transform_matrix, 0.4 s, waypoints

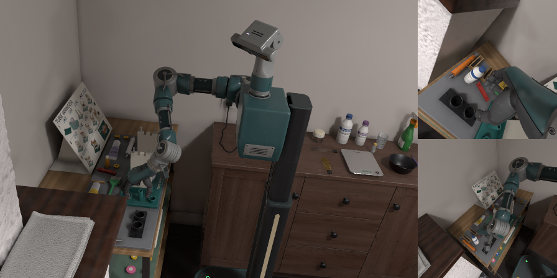R 451 119 168, 1 -6 -100, 98 20 0, 53, tips 15 13 125, 24 81 126, 6 81 126, -10 40 66, -21 39 59. Base. Camera 231 1333 1194, -1 -85 -52, -99 -5 10
matrix: -0.199 0.980 0.014 0.451 0.978 0.200 -0.057 0.119 -0.059 0.002 -0.998 0.168; gripper: 0.053; thumb: 0.015 0.013 0.125; index: 0.024 0.081 0.126; middle: 0.006 0.081 0.126; ring: -0.010 0.040 0.066; little: -0.021 0.039 0.059
base: 0.000 0.000 0.000

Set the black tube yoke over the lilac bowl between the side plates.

matrix: -0.360 0.933 0.001 0.445 0.933 0.360 0.003 0.142 0.002 0.002 -1.000 0.070
